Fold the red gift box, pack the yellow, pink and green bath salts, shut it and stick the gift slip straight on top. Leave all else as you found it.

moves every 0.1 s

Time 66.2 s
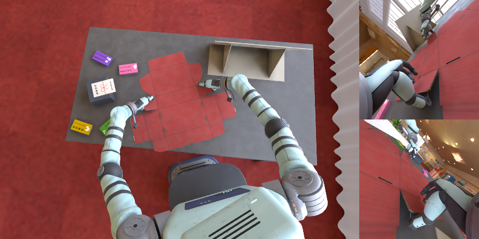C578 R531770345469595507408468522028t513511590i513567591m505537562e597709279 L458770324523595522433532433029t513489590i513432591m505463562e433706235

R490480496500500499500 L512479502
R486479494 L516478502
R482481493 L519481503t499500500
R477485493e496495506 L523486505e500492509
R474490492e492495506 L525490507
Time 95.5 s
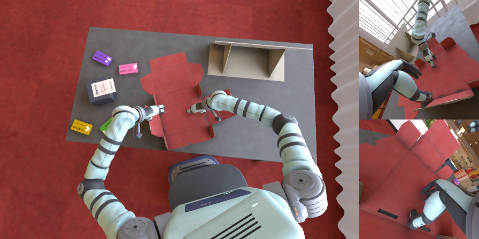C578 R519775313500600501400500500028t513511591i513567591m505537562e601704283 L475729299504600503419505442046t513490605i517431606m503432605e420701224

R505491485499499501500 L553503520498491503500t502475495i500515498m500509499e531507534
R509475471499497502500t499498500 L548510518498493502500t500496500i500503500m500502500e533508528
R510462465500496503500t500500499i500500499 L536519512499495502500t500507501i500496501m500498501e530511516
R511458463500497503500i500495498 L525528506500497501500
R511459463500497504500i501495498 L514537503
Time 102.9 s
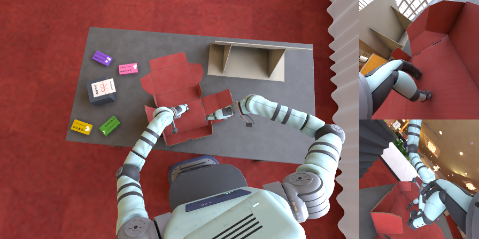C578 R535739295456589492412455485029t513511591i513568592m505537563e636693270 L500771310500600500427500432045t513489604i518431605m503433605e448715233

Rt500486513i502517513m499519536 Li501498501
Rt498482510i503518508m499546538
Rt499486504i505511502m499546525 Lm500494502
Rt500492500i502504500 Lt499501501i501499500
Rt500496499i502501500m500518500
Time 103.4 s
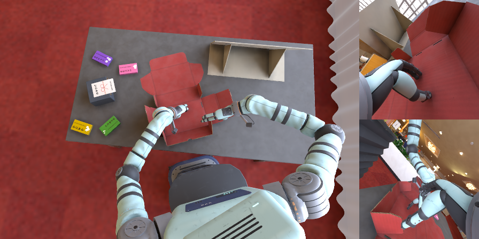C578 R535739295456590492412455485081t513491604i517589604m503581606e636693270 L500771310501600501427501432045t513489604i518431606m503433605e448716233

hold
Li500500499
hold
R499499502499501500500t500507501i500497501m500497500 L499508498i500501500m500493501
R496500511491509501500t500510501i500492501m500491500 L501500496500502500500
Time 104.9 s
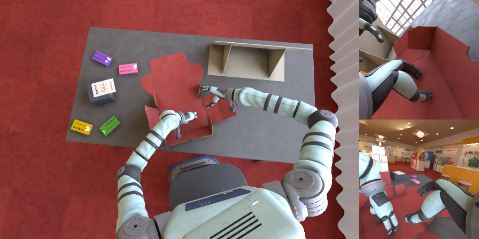C578 R526740321436571470441480579061t513503605i518576605m504576605e627687282 L510772301500600500413500451044t512490604i517434605m503433605e449716232

R492502522480521501500 Li501498501
R492502523481521501500 L498509499
R493502522481520501500 Lm500499501
R493501522480520500500
R493501522480521500500 Lt500498501i501497501
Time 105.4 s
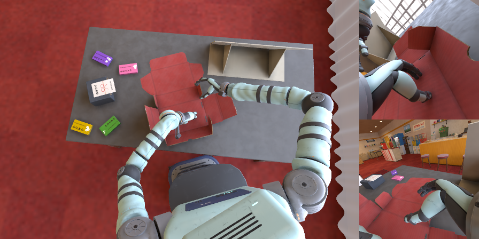C578 R522741333423558473477514596061t513503605i518576605m504576605e616674294 L510772302500600500413501451044t513490604i518434605m503433605e449716233

R493501521481521500500e467470519
R493502521481520500500e464472517 Lm500498501
R493506520483518501500e466481512 Li500496500
R493512517486515500500e469493508
R493519513490510500500e475507503 Lm500498501
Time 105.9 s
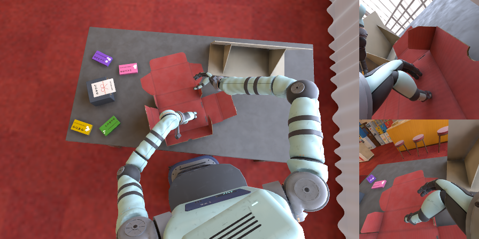C578 R517746344415550483508544590061t513503605i518576605m504576605e599664301 L510771302500600500413500451044t513489605i518433605m504433605e449716233

R494527508494506500500e481521499 Lt499498500i500496501
R495532505e487531495
R497532503 Li500495501
R499521499500501500500
R501510495
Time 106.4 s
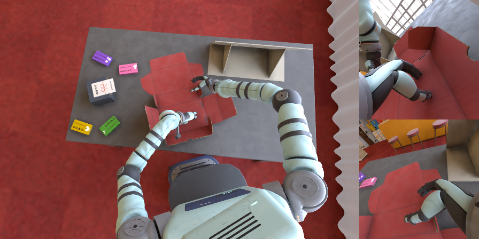C578 R516760345414549484511547587061t513503605i518576605m504576605e593678298 L510771302500600500413501451044t513489605i518433606m503432605e449716233

R502504493
R502500493 Li501495500
R503495491502501503500
R504490489503502507500 Li501494500
R505487488504502510500
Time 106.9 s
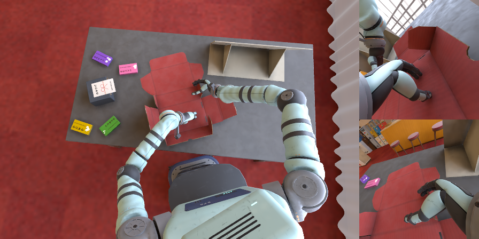C578 R517758340411544488510545589062t513503605i518576605m504577605e597678298 L510771302500600500413500451044t513489605i518433606m504432605e449716233

R506486487505502512500 Li500494500
R506486485504501512500m499498500
R507487482504498511500
R508489480503496511500m498495500
R509491479502495510500m498494500
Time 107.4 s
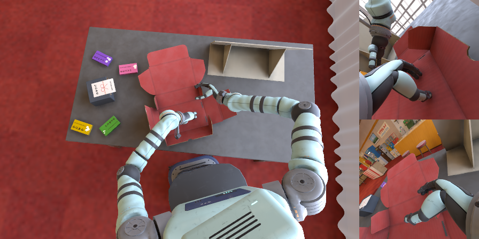C578 R520750332404525488499539592064t513502604i518576605m505581605e613687290 L510771302500600500413500451044t513489605i518432605m504432605e449716233

R510495479501494509500m498493500e524524474 Lt498498500
R510498479500493508500m498492501
R510501479499493508500m497492501 Li500495500
R509504479497493507500 Lm500498501
R508506481497494505500m497494500
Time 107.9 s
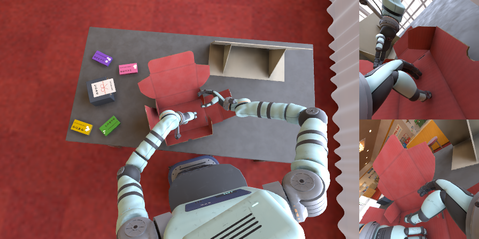C578 R525748321404512476482536592060t513502604i518576605m506573606e620690285 L510771301500600500413500451045t513489605i518431605m503432605e449716233

R507508483497496504500m496497500
R505510485497498503500 Lt498499500
R504510488497498502500m496503500
R503509492m495506500 Li501497500
R501507497m495508500
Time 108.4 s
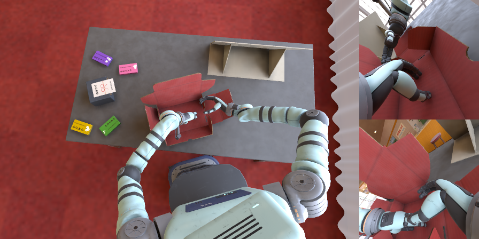C578 R527751315404507473477535591057t513502604i518576605m506568605e622691284 L510771301500600501413500450045t512489604i518430605m503432605e449716233

Rm495510500 Lt499499499i501498500
Rm494512499 Li500499500
Rm494513499
Rm493515499 Li500501500m501498501
Rm493516499 L498508499
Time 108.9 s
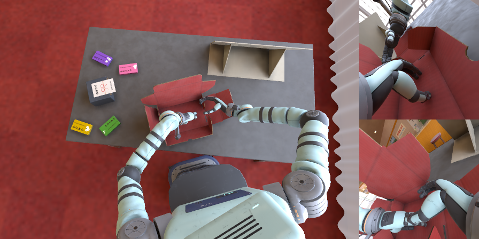C578 R527751314404507473477535591058t513502605i518576605m505570605e622691283 L510772301500600501413501450046t512489603i518430605m503432605e449717232

Rm492516499 L496499499t500499501
Rm491517498 L494489498499499500500i500502500
Rm491517498 L496488500t501500501i500502500m501501501e486490505
Rm490518497 Lm500502499e482479516
Rm490518497 Lt501501500m500502499e482473522
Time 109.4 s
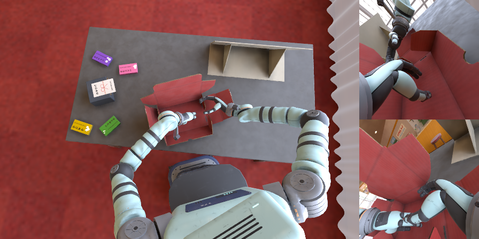C578 R527750314404507473477535591060t513502605i518576605m505574605e622691283 L509768300500600501414501450044t512488605i518432605m504432606e443712235

Rm489517497 Le484472523
L500499501e488471523
Rm488516497 L498495497500497499500t500496500i500505500m500504500e486476513
L492486488503490496500t500490500i500510500m500510500e476493488
Rm488516497 L489478478507482492500t500497500i500502500m500501500
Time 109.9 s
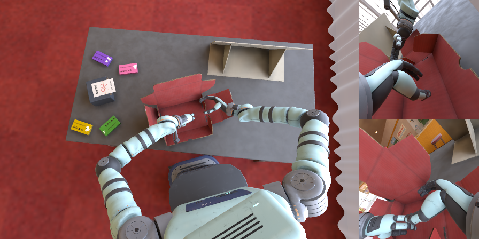C578 R527750315404507473477534591061t513502604i518576605m505575605e622691283 L507764297504600505420506441034t513484605i518438605m504438605e433700240

L487475470509477490500t501485497i500509499m500504499
Rm487516497 L486475468511474490500t500498500i500503500m500503500
L488479468512472490500t500497500i500504500
L490485470512471492500t499501501i500502500m500504500
L493493471513471494500t500492498i500506499
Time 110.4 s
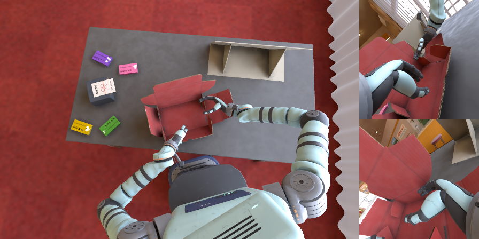C578 R527750314404507473477534591062t513502604i518576605m504577606e622691283 L502753279513594530460533414024t513479604i518443605m504442605e431719201

Rm487514496 L496501472513471496500t500501500i500500501m500501500
L498507472513470497500t501493498i500504499m500502499
L499511477512472498500t502482494i499511496m500507498
Rm488514497 L498515487509478500500t500500501i500501499m499500500
L496520499505485500500t499507502i500495501m500499501e541498480
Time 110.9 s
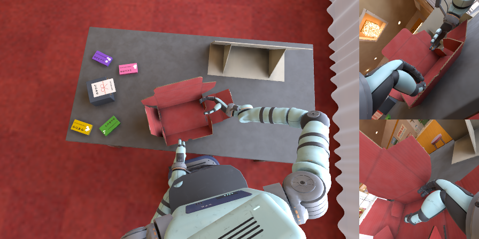C578 R528750314404507473477534591062t513502604i518576605m502577605e622691283 L501758268498585552503552415008t514468602i517450603m504445604e465727162

L494524512500492500500e515503506
L493523520496496500500t500506502i500497502m500500501e503507518
Rm490514497 L494516518494499500500i500500501
L496510513493500500500
L497507511492500499500
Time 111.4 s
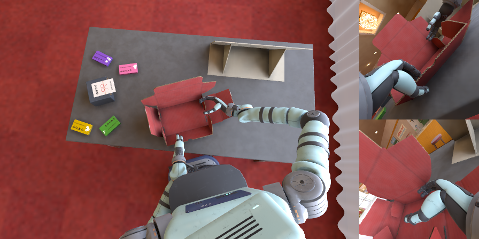C578 R527750314404507473477534591061t513502604i518576605m502575606e622691283 L499767275496589545507546411021t513477605i517444606m503444605e468730169

L497505512489500499500t500498500i500502500m500502500
Rm490516496 L496503515483500499500
Rm491516496 L496501517478500498500t500497500m500501500e494505537
L497501516476500498500t500492498i500504499m500502499e491504544
R500509502499499501500 L497501515474500498500t501484495i500509497m500504498e493502547
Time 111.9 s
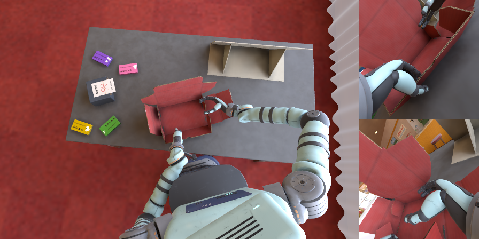C578 R527750314404507473477534591061t513502604i518576605m503575605e622691283 L497769280499599512509512401014t513473604i517447605m504447605e465732185

R502512500508497503500m491517497 L498501514474500498500t503474489i499517493m500508496e497500548
R503515499515495505500 L498503513474500498500t504467482i499524488m500511495e500496548
R503516500518495506500 L499504511473500498500t503475486i499525488m500511496e501493547
R502516500517496506500m491512497 L499504508477500498500t503478488i500524488m501510496e502493539
R501516500513498504500m491508498 L499505504487500499500e502496520
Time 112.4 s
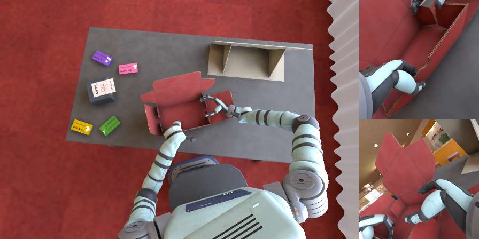C578 R529754313405507469468498595067t513502604i518576605m505587604e618699280 L496768285503595470508470405000t514464601i517451604m503452603e464730210

R500514499509499503500m490503499 Lt503480489i500518492m501507497e501499506
R500511499505499502500t500501500i500499500m490505499 Lt502484492i500514494m500504498
R499510499502500501500t498511500i500493501m496493502 Lt501489495i501510496m500502499
R498509499499500500500t496521498i500486500m498487502 Lt501492497i502508497
Rt495525497i500483500m498483502 Lt500495498i501507498m500501500
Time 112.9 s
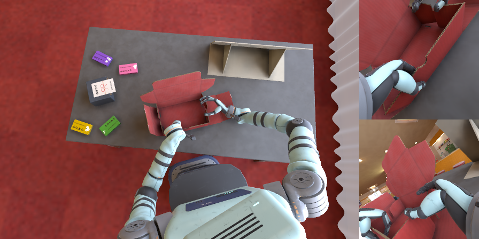C578 R529757313405507469468486594047t520516604i518567606m509583605e614704278 L496768285502595469508469405000t514464602i517452603m504452602e464730211

R499505499t494513498i500491499m496486500 Lt500497499i500506499m500500501
Rt494498501i500502500m495490500 Lt499497499i500505499
Rt496487502i500508500m495496500 Li500504499m500499500
Rt497484502i500509500m495500500 Lt499498500i500503499
Rt496484501i500507500 Lt499499500m500499500
